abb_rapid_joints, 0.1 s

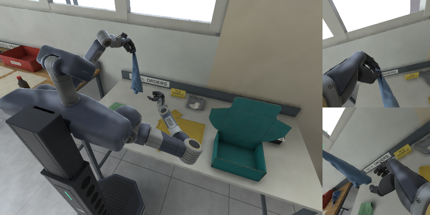R joints 77 73 -106 109 133 2 19, 531 -145 217, 30 94 -18, 95 -31 0, 40, tips 15 19 124, 21 74 125, 4 74 125, -13 75 122, -27 76 109. L joints 11 95 -41 78 38 -90 59, 623 20 469, 39 -38 -84, -92 -17 -35, 0, tips 15 -41 123, 21 -55 124, 4 -55 125, -12 -51 122, -27 -54 110. Torso joints 542. Base. Camera -334 -491 923, 72 22 -66, 33 -94 4
T_ROB_R: MoveAbsJ [76.9,72.7,-105.8,108.8,132.9,1.5,19.4], vmax, fine, tool0;
T_ROB_R: g_MoveTo 39.8;
T_ROB_R: Set_thumb [14.8,19.4,124.1];
T_ROB_R: Set_index [21.3,74.0,125.2];
T_ROB_R: Set_middle [4.2,74.2,125.3];
T_ROB_R: Set_ring [-12.9,75.2,121.6];
T_ROB_R: Set_little [-27.3,76.4,109.0];
T_ROB_L: MoveAbsJ [10.9,94.6,-40.7,77.7,37.9,-89.7,59.4], vmax, fine, tool0;
T_ROB_L: g_MoveTo 0.0;
T_ROB_L: Set_thumb [14.9,-40.8,122.5];
T_ROB_L: Set_index [20.9,-54.9,124.5];
T_ROB_L: Set_middle [4.0,-54.6,124.5];
T_ROB_L: Set_ring [-12.3,-51.4,121.8];
T_ROB_L: Set_little [-27.1,-53.8,109.6];
Set_torso [541.5];
Set_base [0.0,0.0,0.0];

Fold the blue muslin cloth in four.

T_ROB_R: MoveAbsJ [76.1,74.8,-108.0,110.4,133.9,6.5,20.0], vmax, fine, tool0;
T_ROB_R: g_MoveTo 39.9;
T_ROB_R: Set_thumb [14.5,19.6,124.2];
T_ROB_R: Set_index [21.3,74.1,125.2];
T_ROB_R: Set_middle [4.2,73.9,125.3];
T_ROB_R: Set_ring [-12.8,75.3,121.6];
T_ROB_R: Set_little [-27.2,76.6,108.9];
T_ROB_L: MoveAbsJ [9.2,95.4,-42.4,77.1,34.2,-91.6,64.3], vmax, fine, tool0;
T_ROB_L: Set_thumb [15.5,-43.7,121.6];
T_ROB_L: Set_index [20.7,-52.5,123.6];
T_ROB_L: Set_middle [4.0,-54.5,124.4];
T_ROB_L: Set_little [-27.0,-53.8,109.6];
Set_base [-0.1,-0.1,0.0];
